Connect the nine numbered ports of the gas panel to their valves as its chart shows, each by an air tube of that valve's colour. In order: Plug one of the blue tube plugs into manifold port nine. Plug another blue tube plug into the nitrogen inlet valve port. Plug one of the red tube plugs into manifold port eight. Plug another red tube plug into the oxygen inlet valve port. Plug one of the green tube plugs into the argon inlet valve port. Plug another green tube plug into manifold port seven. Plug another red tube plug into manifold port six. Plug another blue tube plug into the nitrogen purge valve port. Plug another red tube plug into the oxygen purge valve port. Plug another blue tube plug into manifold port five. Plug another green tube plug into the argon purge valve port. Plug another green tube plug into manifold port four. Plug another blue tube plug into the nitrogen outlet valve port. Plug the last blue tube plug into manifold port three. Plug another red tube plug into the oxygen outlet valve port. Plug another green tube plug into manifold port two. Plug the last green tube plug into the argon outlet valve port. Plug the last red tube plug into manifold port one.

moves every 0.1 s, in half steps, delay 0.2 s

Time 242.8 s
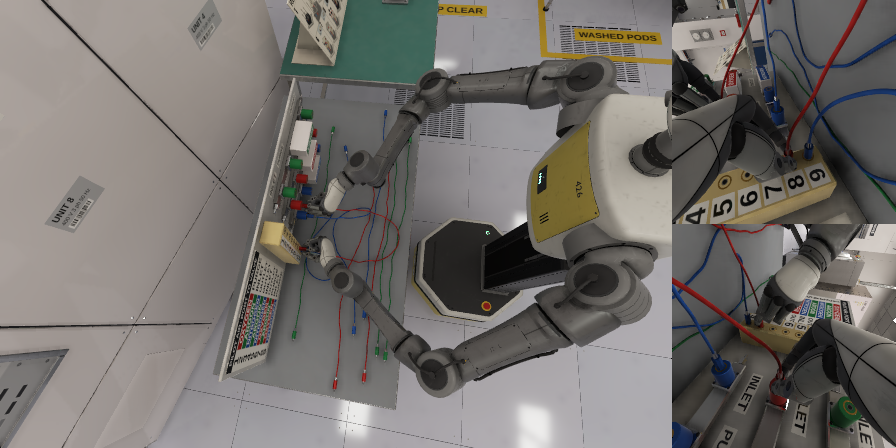C572 R453735343415550514484500401002t516538635i517565637m507548568r489547560e559699423 L448758310415550514483500401003t516462635i517436637m507451568r489454560e544706220

Rt499495500i499504499m500500502r500499503 Lt499505500i499495499m500500502r500501503
Rt499493500i499506499m500497505r500499505 Lt499506500i499493498m500500504r500502506
Rm500499507r500499506 Lt499504500i499495499m500501504r500502508
Ri500501500m500500504r500499506 Lt500501500i500499500m499501508r500501506
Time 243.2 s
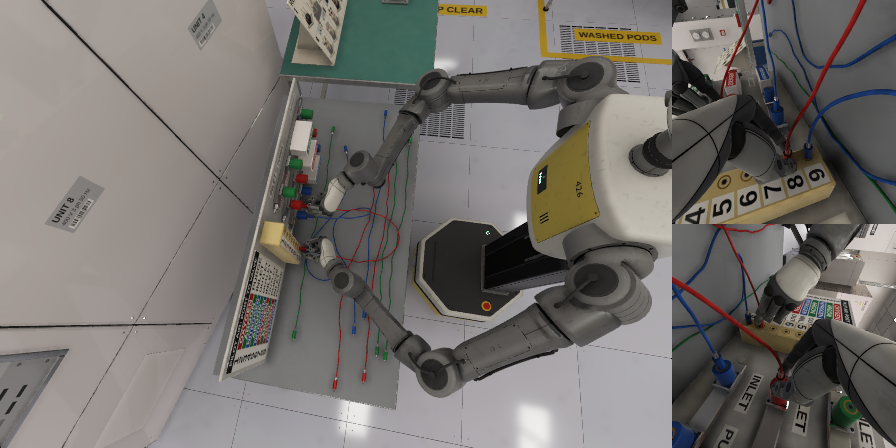C572 R453735343415550514484500401004t516537635i517567636m507548568r489547560e559699423 L448758310415550514483500401005t516464635i517435637m507451568r489454560e545706220

Rt500500499m500500502r500498505 Lr500501505
Ri500498500m499500502r500498504 Lm500499504
Lm500500502
R504496500m500500502 L504496500m500500502
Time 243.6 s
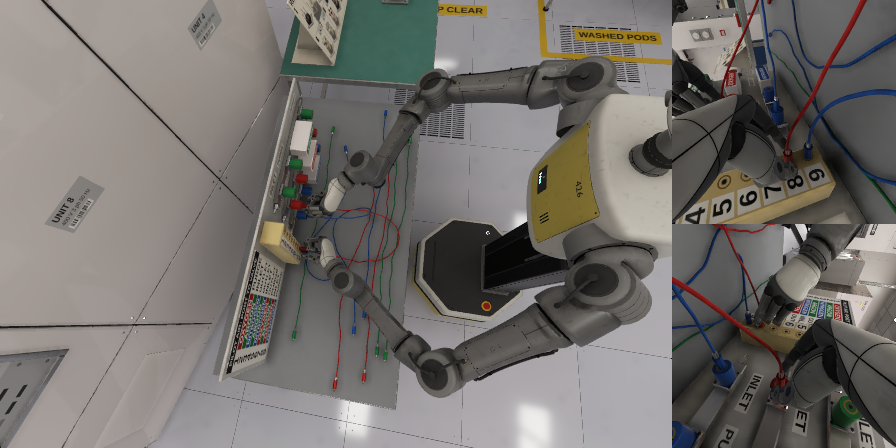C572 R453735343415550514484500401012t515531635i516571636m507547574r489545569e559699423 L448758310415550514483500401012t515469635i516429636m507453577r489456569e545706220

R520484498m500500502 L520486498
R537470497m500500502 L536474494500498500500m500500502
R554466518495508498500m500500502 L552468478502490499500m500500501
R561470544490518494500m500500503 L561470461503482496500
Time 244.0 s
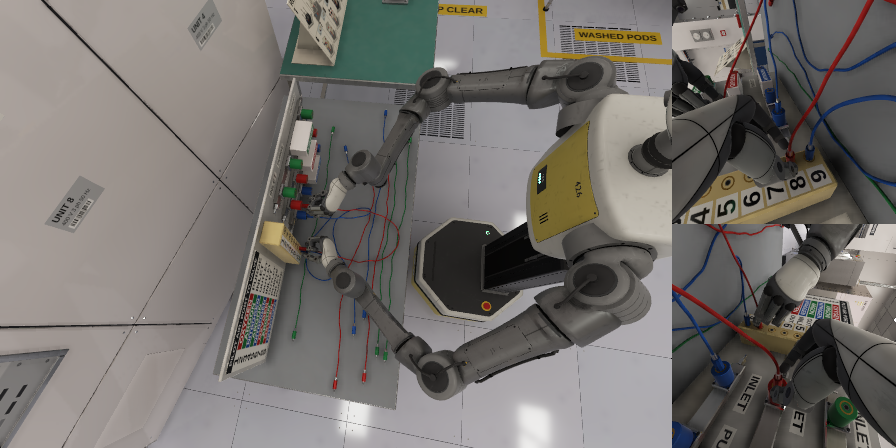C572 R456733343415550514484500401011t515532634i516571636m507546577r489543571e560699424 L450756310415550514484500401011t515468635i517430636m507453579r489457571e545706219

R553480566488526491500 L556480448503474496500
R541490578485530490500m500501502 L544490443503468496500
R535498583485532490500 L538498442503466496500
R536498585485532490500 L537500440503466496500
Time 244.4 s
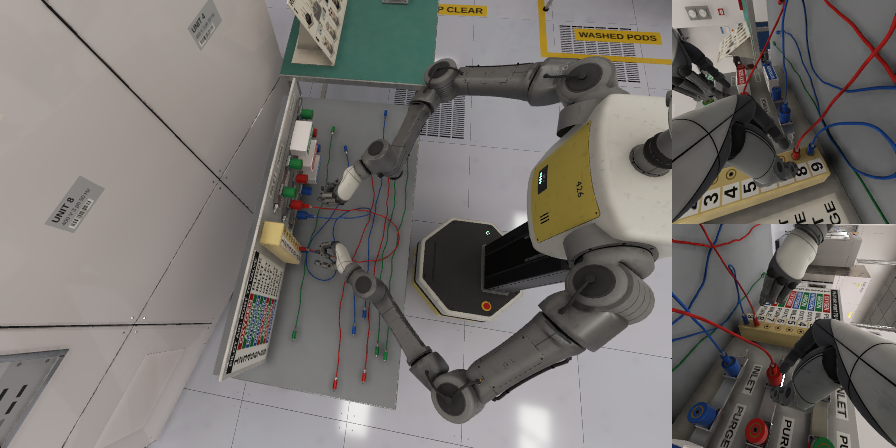C572 R467728353419555522470494405011t515532634i516570636m507546580r489543571e567700433 L462751301415552502498502400011t515468635i517430636m507453580r489457571e552704208

R536496585487534489500 L537498440503466496500
R536496585487534489500 L539498439503466496500
R534498584485532490500e541500532 L537498440503466496500
R532500585485532490500e539496533 L537500440503466496500
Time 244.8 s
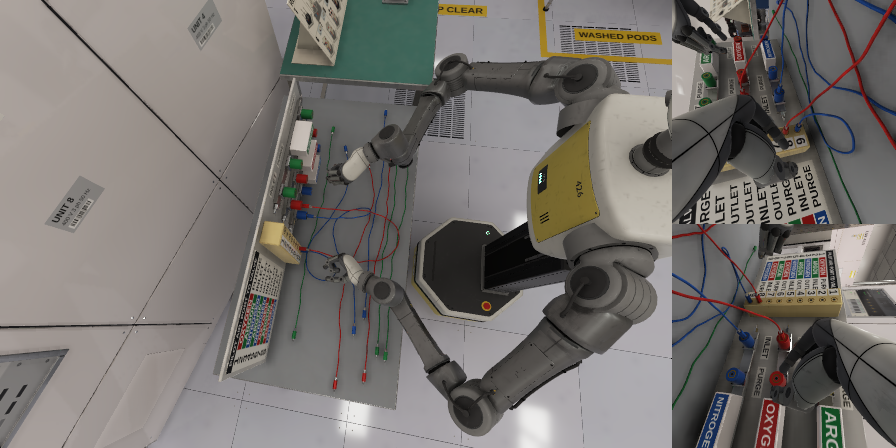C572 R474728369429563531451488414011t515532634i516570636m507547580r489543571e577703441 L468751289418555485520504402011t515468635i517430636m507453580r489457571e562708201

R527502586485532490500 L538500442503466496500
R523506586487532489500 L538500442503466496500e533510486
R516508585487532489500 L538500442503466496500
R510512584487532489500 L538502442503466496500
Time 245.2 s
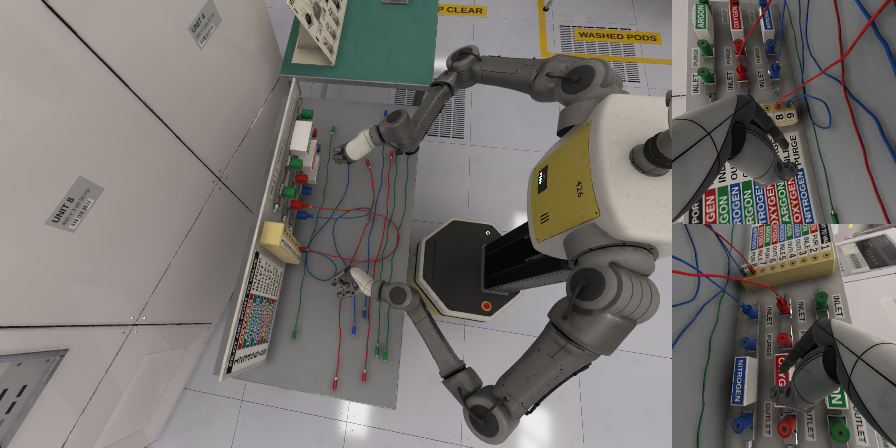C572 R481729389444573539430483431011t515532634i516570636m507547580r489543571e587703449 L478751274427559466546505411011t515468635i517430636m507453580r489457571e572711197

R502518586487534489500 L540504441502466495500
R494522588485532490500 L540504441502466495500
R487530587485532490500 L540504441503466496500
R481534589487532489500 L540504441503466496500
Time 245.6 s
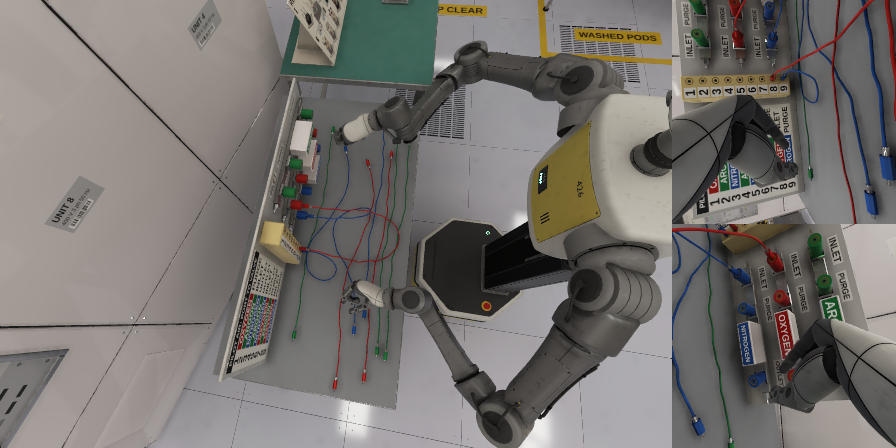C572 R483733408461582542414484451011t515532634i516570636m507547580r489543571e593702453 L486752260439562451566505425011t515468635i517430636m507453580r489457571e580712194

R476536589488532491500e491498496 L540506441502464495500e526508497
R472536589486532492500 L541506443502464495500
R472538589486532492500 L543508442502466495500
R472538589485530490500 L543508442503466496500
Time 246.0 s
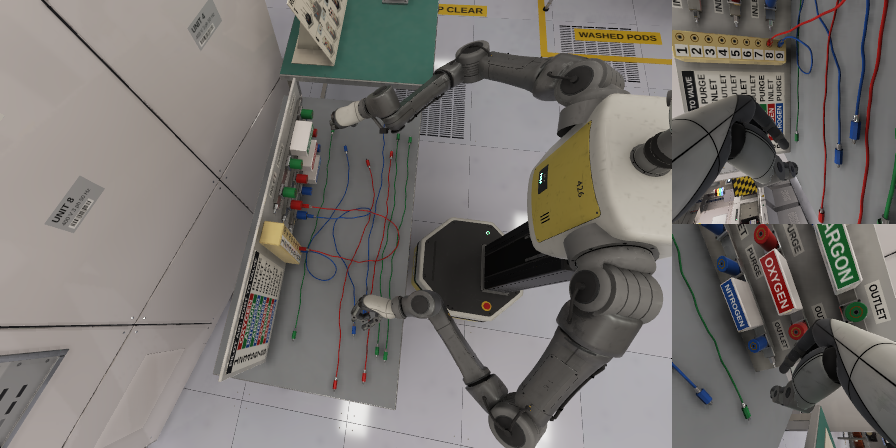C572 R479741427477588540404486474011t515532634i516570636m507547580r489543571e594702453 L495753247455565439582504443011t515468635i517430636m507453580r489457571e587714192

R474538588487530489500 L540508441503466496500
R473538586488532491500 L538510442502466495500
R477542570488530491500 L531520453502468495500
R483544548489526492500 L523528467500472496500
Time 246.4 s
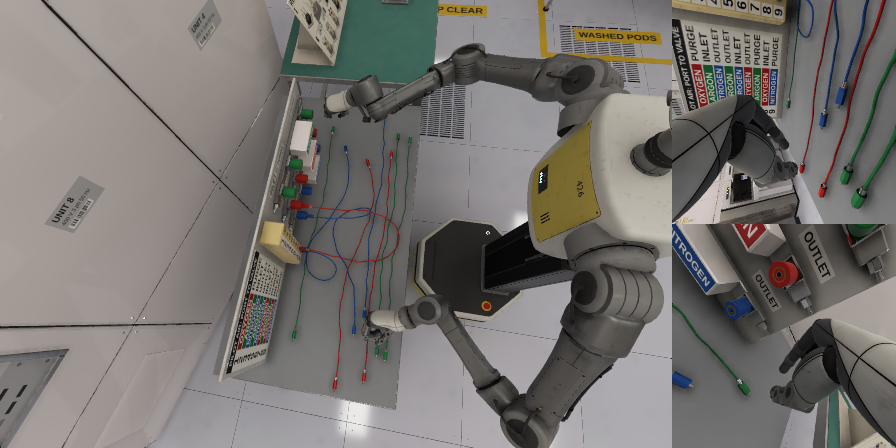C572 R475749443491593534400492495011t515532634i516570636m507547581r489543571e589702451 L503755236470568433592503462011t515468635i517430636m507453580r489457571e594715191

R491542525493520495500 L513534482501478497500e497524523
R496536509495514496500 L503534494501482497500e490522524
R500520500497508499500 L500522500
hold
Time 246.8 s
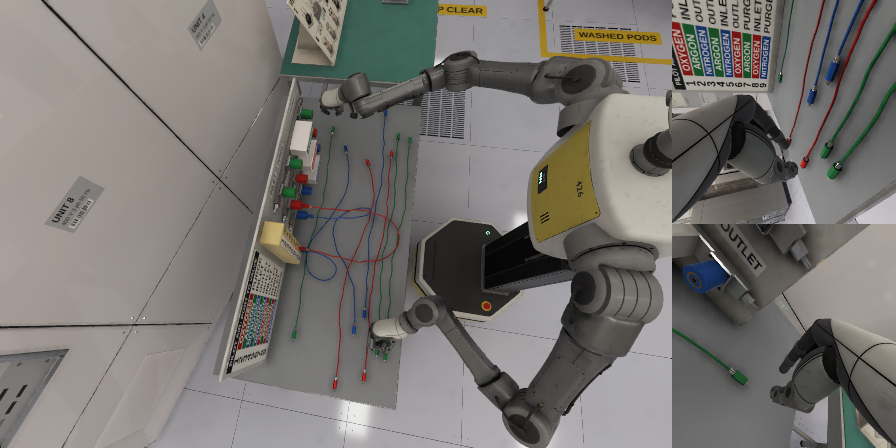C572 R471759455503596526401499516011t515532634i516570636m507547581r489543571e583703446 L509761228488570429599500483011t515468635i517430636m507453580r489457571e598719193

R503498498500500500500
hold
hold
hold
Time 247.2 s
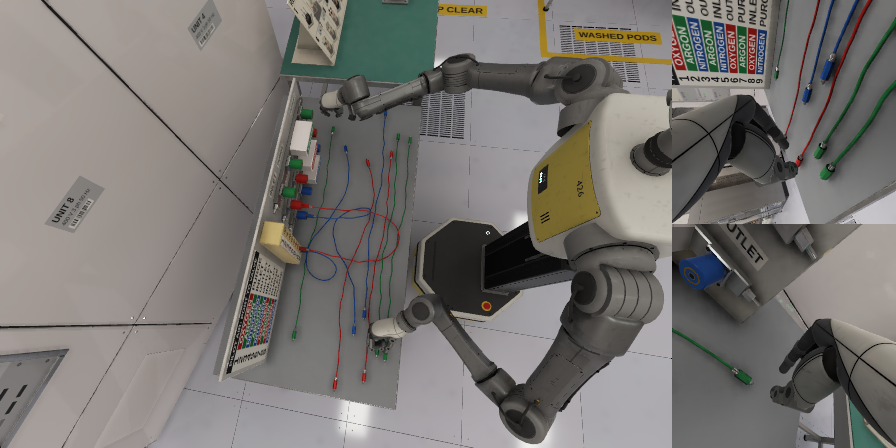C572 R471761455504597525402500518011t515532634i516570636m507547581r489543571e582704444 L509763228490570429599499486011t515468635i517430636m507453580r489457571e597721195

hold
R501498497
L502498499
hold
R502496499
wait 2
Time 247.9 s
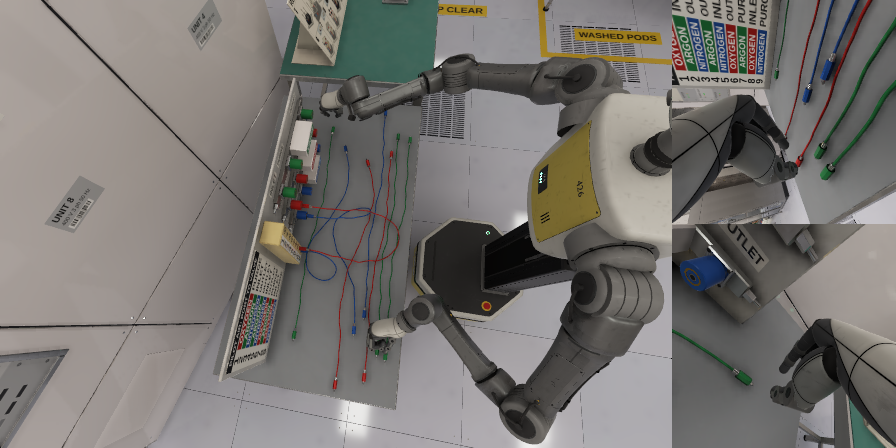C572 R471761454505597525402500518011t515532634i516570636m507547581r489543571e582704444 L509763228490570429599499485011t515468635i517430636m507453580r489457571e597721195

R502508495
R500518488
R499528482
R498532480
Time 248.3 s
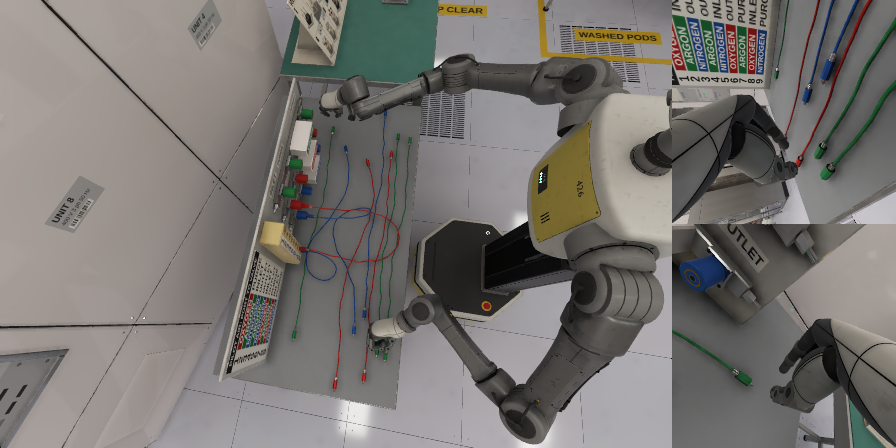C572 R471761454505597525402500518011t515532634i516570636m507547581r489543571e581705443 L509763228490570429599499485011t515468635i517430636m507453580r489457571e597721195

R498536476501498502500
R497536479
R499536482
R500532488500500500500
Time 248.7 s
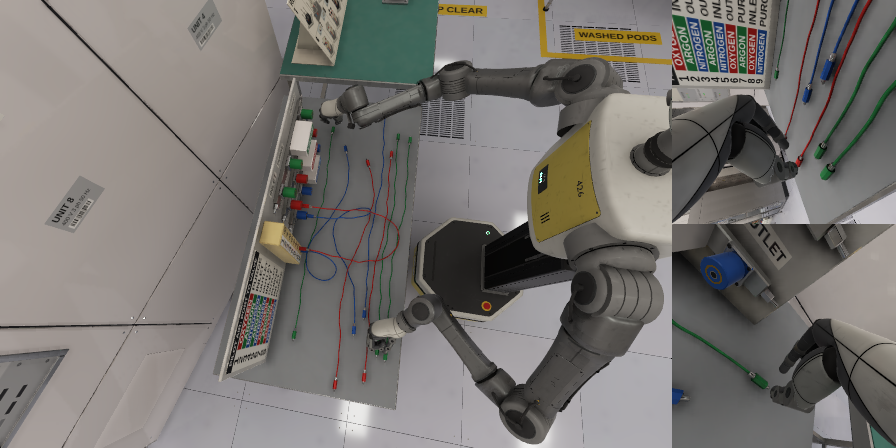C572 R470769450504597525402500518011t515532634i516570636m507547581r489543571e580708440 L509763228490570429599499485011t515468635i517430636m507453580r489457571e597721195

R502526495
R502518499e492502493
R503510501
L500498500
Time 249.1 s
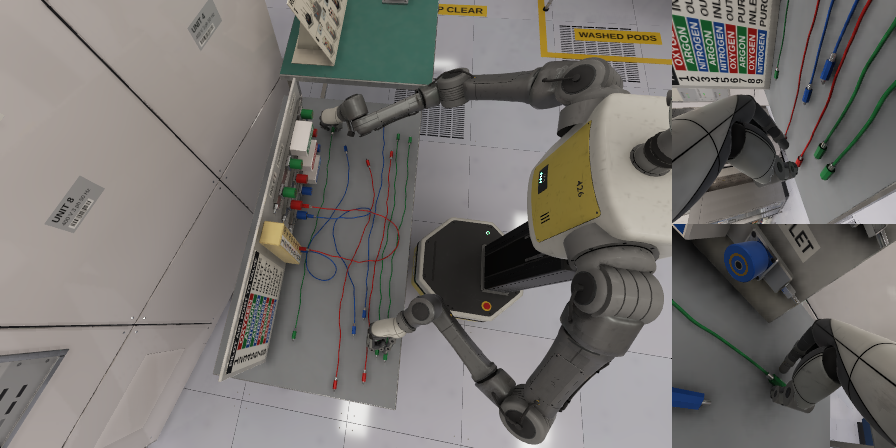C572 R470775447504597525402500517011t515532634i516570636m507547581r489543571e579711436 L509763228490570429599499485011t515468635i517430636m507453580r489457571e597721195

L500498500
hold
Ri500498500
Rt501503500i501495500
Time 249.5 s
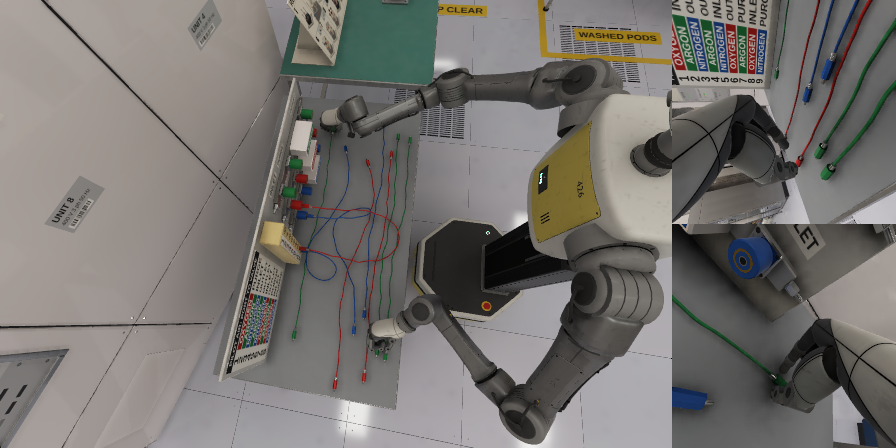C572 R469777447504597526402499517011t515532634i516570635m507547581r489543571e579711436 L509763228490570429599499485011t515468635i517430636m507453580r489457571e597721195

hold
Rt501503501i501494500
Rt501503501i501493500
Rt501504500i501492499
Rt501506500i501491499
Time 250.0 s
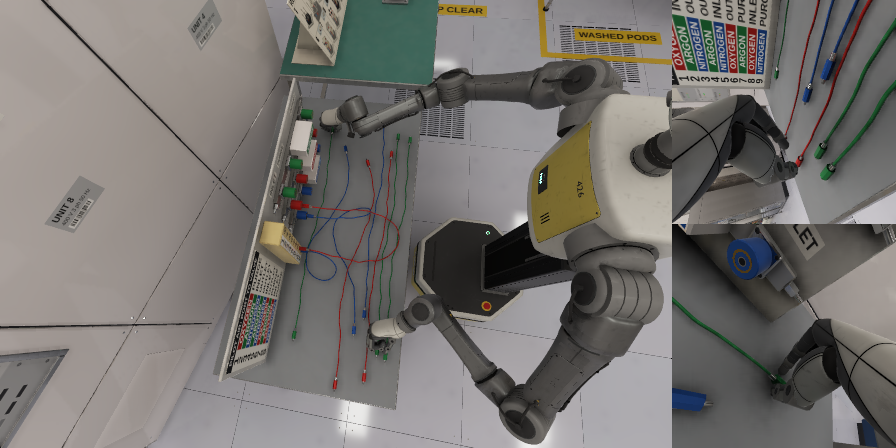C572 R469777447504597526402499517007t516534634i517567636m507547581r489543571e579711436 L509763228490570429599499485011t515468635i517430636m507453580r489457571e597721195

Rt500502499i501494499
Rt501507498i502491497m500500499r500500499
Rt501513495i503485494m500500496r500500497
R505502502t502518493i504481492
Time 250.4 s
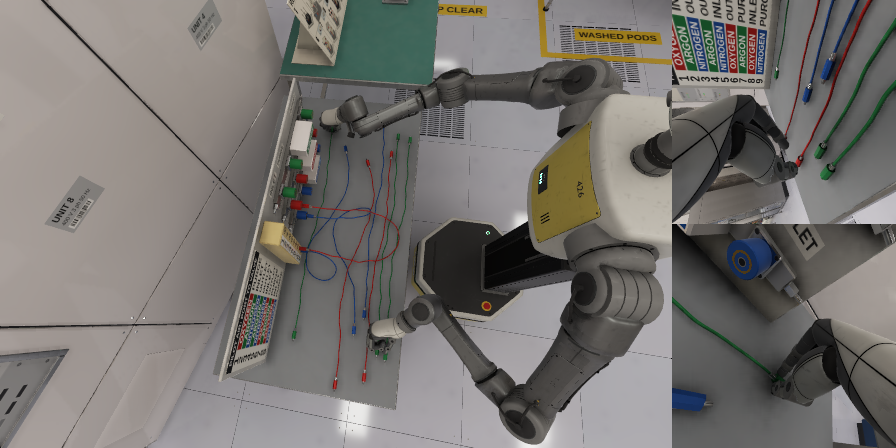C572 R469776447504597526402499517002t516537635i517563637m507547581r489543571e579711436 L509763228490570429599499485011t515468635i517430636m507453580r489457571e597721195

R512498500499496498500t502517494i503482493m500500496r500500497
R520494498499490498500t502517494m500500497r500500497
R532492496500482500500t501517494m500500497r500500497
R540494494500476500500t501512497i501488496m500500497r500500497
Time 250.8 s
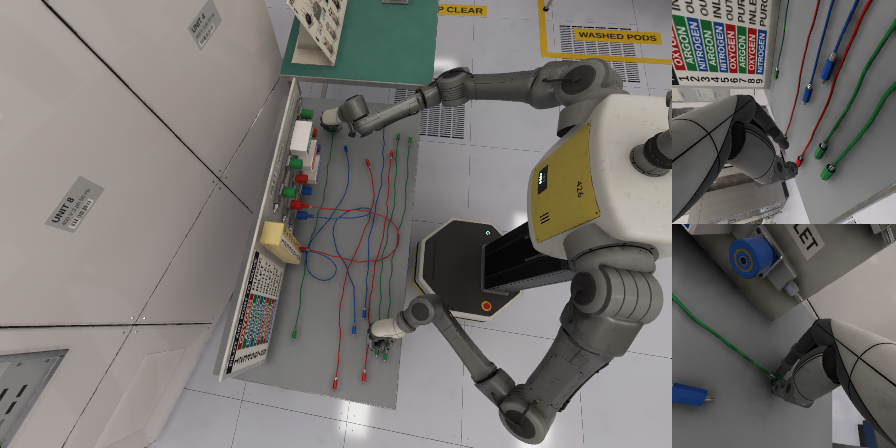C572 R470776447504597526401500515000t517538634i519561636m507547576r489543567e580711437 L509763228490570429599499485011t515468635i517430636m507453580r489457571e597721195

R534500495500480500500t501510497i501489496m500500497r500501497
R520506498500488500500t502512496i502488495m500500497r500501497
R509506500t502511497i502490497m500500497
R504502500497498499500t501509498i501493498m500500497r500501498
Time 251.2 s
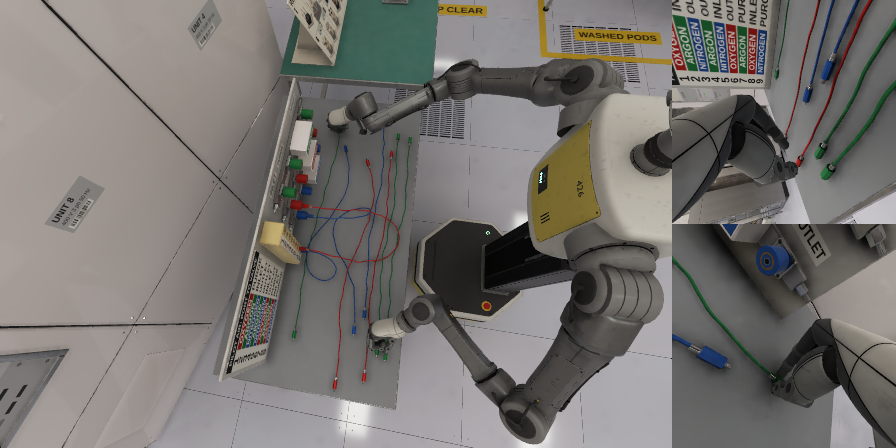C572 R477776446500596526400499501000t516537634i517561636m507547572r489544563e587711443 L509763228490570429599499485011t515468635i517430636m507453580r489457571e597721195

Rt501509497i501491497m500501498
Rt501511496i501489496r500502499
Rt501509497i501491497
Rt500503499i500497499r500499500
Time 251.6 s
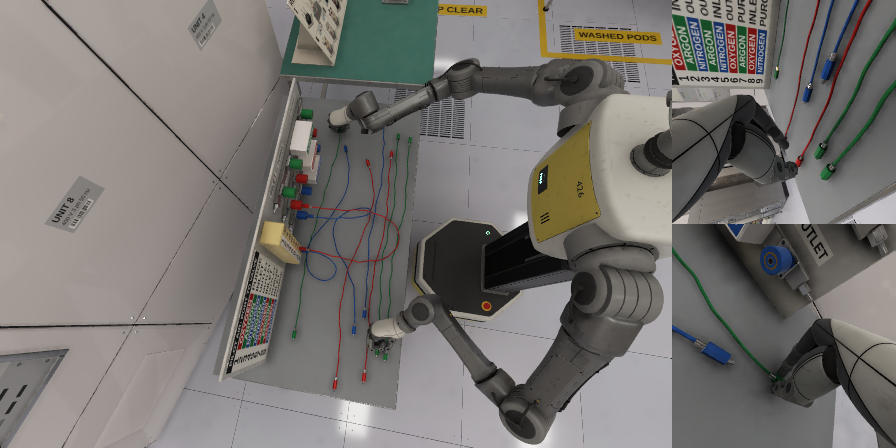C572 R477777446500597525400500500001t516538634i517561636m507548569r489545561e589710444 L509763228490570429599499485011t515468635i517430636m507453580r489457571e597721195

Rt500500501i500501500m500499500
Rt500499500i500501500
Ri500501500
Rt500499500i500501500
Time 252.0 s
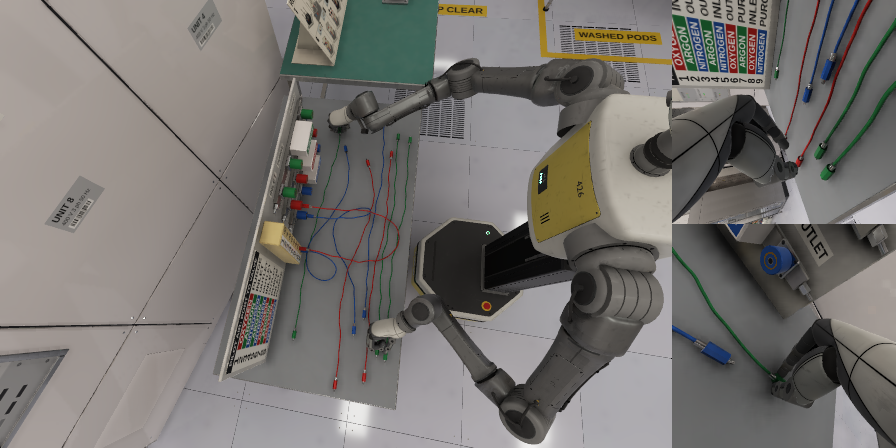C572 R477777446500597525400500500003t516536635i517562636m507548569r489545561e589710444 L509763228490570429599499485011t515468635i517430636m507453580r489457571e597721195

Rt500497500i500504500
Rt499493500i499509500m500500502r500499503
Rt499493500i499512500m500500505r500499506
Rt499494500i499511500r500499506
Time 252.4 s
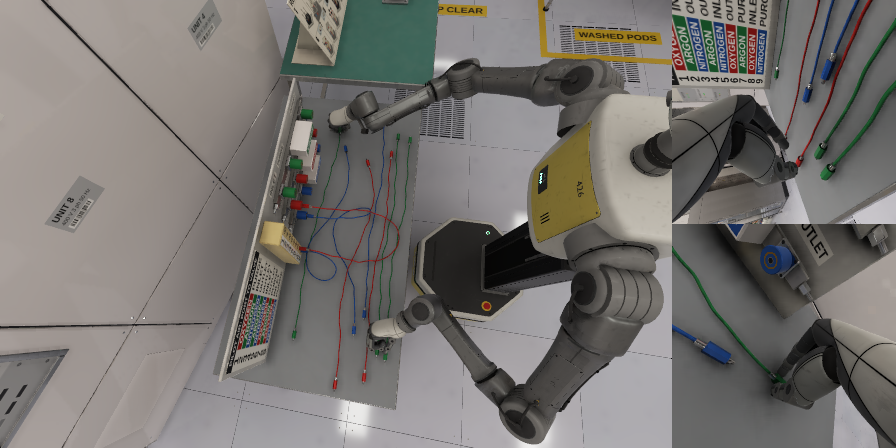C572 R477777446500597525400500500005t516534634i517564635m507547569r489545561e589710444 L509763228490570429599499485011t515468635i517430636m507453580r489457571e597721195

Rt500498500i499508500m499500507r500500506
Rr500500504
Rt500501500m500500506r500500503
R502498499i500497500r500500502
